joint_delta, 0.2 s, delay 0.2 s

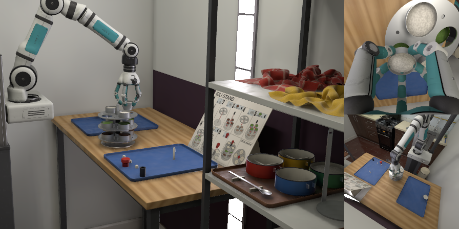R joints 14 16 110 -1 56 -131, 520 -115 198, -5 -1 -100, -48 88 2, 51, tips 0 -33 147, 32 -11 146, 20 27 146, -19 28 146, -32 -10 146. Torso joints 724. Base. Camera -348 -2233 707, 45 86 -24, 89 -46 2

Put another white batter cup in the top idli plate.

R500525514499460501485t500511496i487505495m491488495r509488495l513504495 B500500500
